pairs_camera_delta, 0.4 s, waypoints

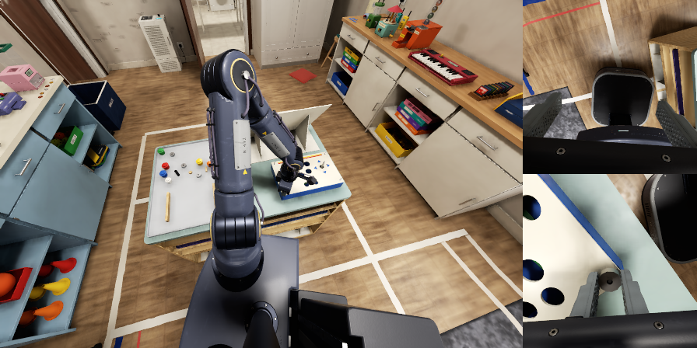R 104 72 771, 0 55 83, -35 78 -52, 25. L -467 332 234, 0 55 83, 12 -83 55, 110. Base. Head -83 57. Camera 755, 0 -55 -83

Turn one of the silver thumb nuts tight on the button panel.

R: position x=+1 y=+0 z=+0 rotation rx=+0.0 ry=+27.4 rz=+41.4 grip=-24 | L: position x=+0 y=+0 z=+0 | base forward=+0 left=+0 turn_left=+0.0 | head pan=+0.1 tilt=+0.0
